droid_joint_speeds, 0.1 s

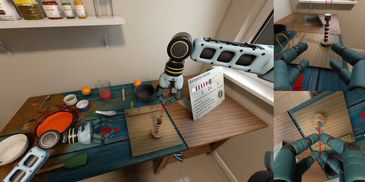R joints 128 55 -109 114 114 -92 -12, 414 -210 1075, 0 1 -100, 39 92 1, 0, tips 19 -7 130, 19 8 131, -19 9 131, -19 -6 131. L joints 6 43 -23 116 105 -53 25, 414 48 937, 15 -96 -26, -99 -15 0, 40, tips 18 28 131, 19 -28 131, -19 -28 131, -19 28 131. Torso joints 679. Base. Camera 136 -19 1389, 74 -17 -65, -22 -97 0

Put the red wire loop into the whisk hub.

[-0.09, 0.05, -0.05, 0.11, -0.10, 0.11, 0.04, 1.00, 0.000, 0.000, 0.000, 0.000, 0.000, 0.000, 0.000, 0.000, 0.000, 0.000, 0.000, 0.000, 0.00, 0.00, 0.00, 0.00, 0.00, 0.00, 0.00, 0.64, 0.000, 0.000, 0.000, 0.000, 0.000, 0.000, 0.000, 0.000, 0.000, 0.000, 0.000, 0.000, 0.000, 0.000, 0.000, 0.00]
